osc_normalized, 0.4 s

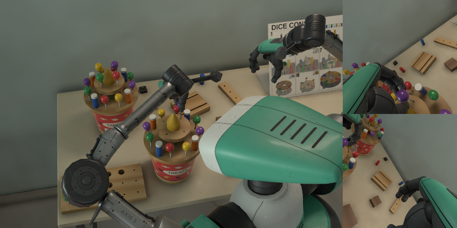R 339 -301 358, -1 -1 -100, 100 1 -1, 53, tips 15 13 124, 24 80 125, 7 81 125, -10 40 66, -21 39 59. L 461 -78 285, -4 -7 -100, -86 52 0, 17, tips 15 -30 124, 24 -63 125, 6 -61 125, -10 -43 56, -22 -42 51. Base. Camera -137 486 1126, 51 -45 -73, -66 -75 0

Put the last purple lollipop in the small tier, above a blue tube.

[0.000, 0.000, 0.000, 0.000, 0.000, 0.000, -0.11, 0.000, 0.000, 0.000, 0.000, 0.000, 0.000, 0.000, 0.000, 0.000, 0.000, 0.000, 0.000, 0.000, 0.000, 0.000, 0.010, 0.003, -0.056, -0.001, 0.008, -0.001, 0.96, 0.000, 0.000, 0.000, 0.000, 0.000, 0.000, 0.000, 0.000, 0.000, 0.000, 0.000, 0.000, 0.000, 0.000, 0.000, 0.000, 0.000, 0.000]
